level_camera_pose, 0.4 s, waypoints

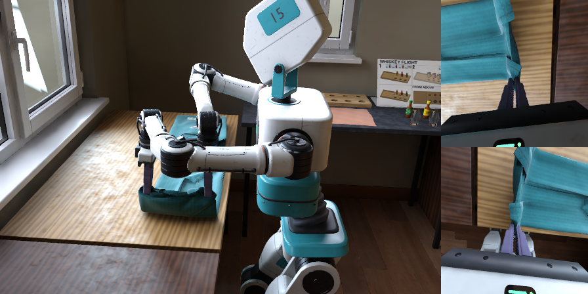R -28 748 1359, 1 100 5, 9 -5 99, 6. L -234 749 1375, -9 99 5, -8 4 -100, 6. Base. Camera 1651, 1 39 92, 100 -2 0
R493687590501600505509495599006 L441687594491599505492504400006 B500500500

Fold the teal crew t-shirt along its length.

R494676599502599511509488599007 L443676604491599512491511401006
